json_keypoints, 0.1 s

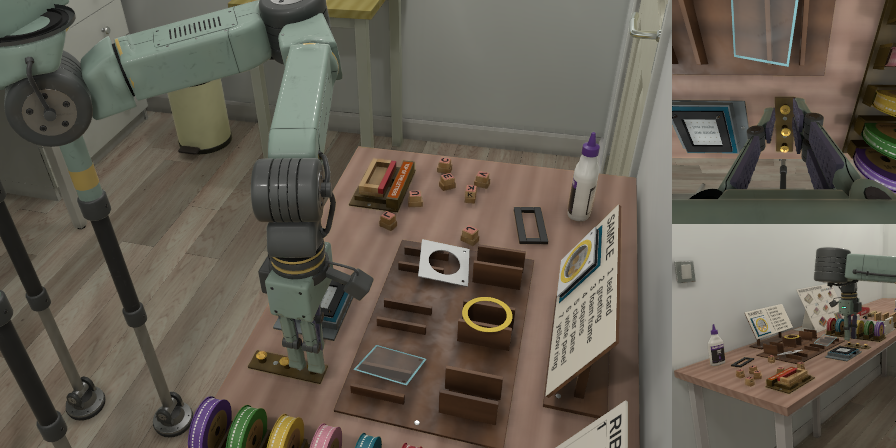R 645 -145 736, 0 0 -100, 0 -100 0, 22. Base. Camera 906 -689 1391, -29 74 -61, 95 31 -7
{"arm": {"points": [644.2, -144.9, 855.8, 644.5, -123.5, 735.9, 644.6, -165.9, 735.8]}, "base": [0.0, 0.0, 0.000]}

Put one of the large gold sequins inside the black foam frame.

{"arm": {"points": [643.7, -145.8, 850.8, 644.1, -124.4, 730.9, 644.2, -166.8, 730.8]}}
